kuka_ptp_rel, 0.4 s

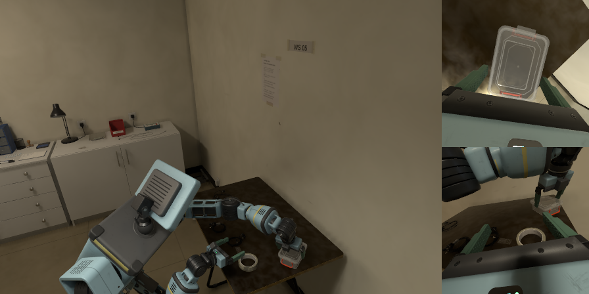R joints 59 -16 -45 112 -163 54 -8, 478 215 127, 50 86 -10, 87 -50 0, 110. L joints 130 23 -86 46 -113 99 98, 723 342 63, 6 36 -93, 98 -21 -2, 110. Torso joints 218. Camera 886 -737 1084, -38 84 -39, 92 39 -7

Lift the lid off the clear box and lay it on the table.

L: PTP_REL {A1 -0.16, A2 0.51, A3 0.18, A4 1.00, A5 0.05, A6 -0.40, A7 0.18}
L: GRIP(70.0)
